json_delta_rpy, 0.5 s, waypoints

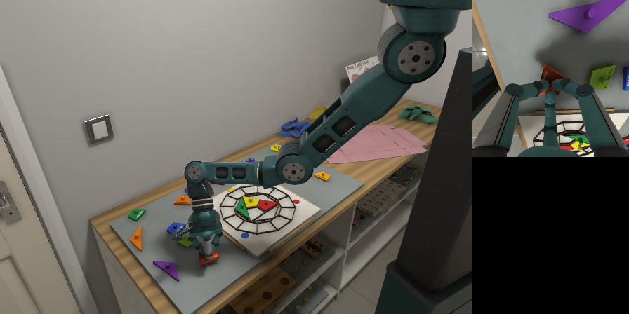R 310 380 60, 3 0 -100, 96 -28 3, 7, tips 0 -12 152, 10 6 152, -10 6 152. Base. Camera -357 595 785, 78 -37 -51, -45 -89 -4

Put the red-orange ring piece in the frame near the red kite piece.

{"arm": {"position": {"x": 36.6, "y": -64.3, "z": 27.5}, "rotation": {"roll": -3.5, "pitch": -22.5, "yaw": 21.7}, "grip": 0.00, "thumb": {"thumb_x": 0.0, "thumb_y": 11.7, "thumb_z": -6.4}, "index": {"index_x": -15.2, "index_y": -8.5, "index_z": -9.4}, "middle": {"middle_x": 15.1, "middle_y": -8.5, "middle_z": -10.2}}}
